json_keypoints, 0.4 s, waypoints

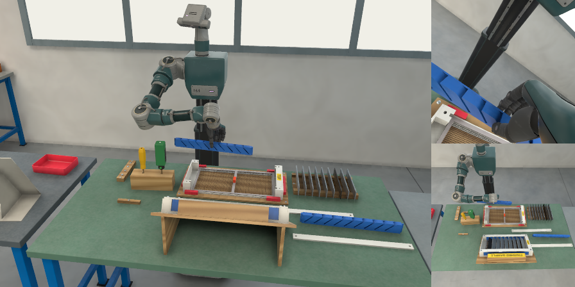R 306 89 160, 0 -1 -100, -100 8 0, 14, tips 16 32 126, 22 62 127, 4 62 128, -12 73 122, -28 76 110. Base. Camera 1886 313 926, -89 -12 -43, -13 99 0
{"arm": {"points": [306.4, 90.0, 280.2, 323.5, 87.2, 160.2, 289.2, 90.0, 160.2], "thumb": [15.8, 32.2, 126.2], "index": [21.8, 61.6, 127.0], "middle": [3.7, 61.6, 128.0], "ring": [-12.5, 73.4, 121.9], "little": [-28.0, 75.8, 109.7]}, "base": [0.0, 0.0, 0.000]}

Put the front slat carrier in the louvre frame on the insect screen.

{"arm": {"points": [312.6, 133.8, 283.0, 324.0, 133.3, 163.1, 304.0, 133.1, 162.9], "thumb": [16.0, 56.6, 118.2], "index": [20.9, 49.7, 123.3], "middle": [4.4, 49.3, 123.0], "little": [-27.9, 75.6, 109.7]}, "base": [0.0, -0.1, 0.000]}
